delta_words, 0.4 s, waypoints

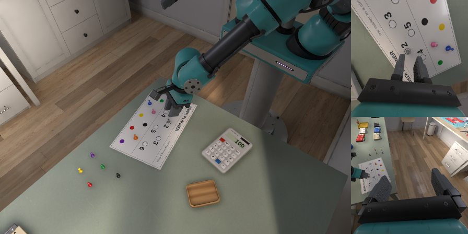R -86 414 884, -77 34 -54, -62 -20 76, 94. L -36 651 542, -32 94 -15, -43 0 90, 24. Camera 710, -3 79 62, 100 4 0

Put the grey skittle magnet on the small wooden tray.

L left 11 down 32 near 10
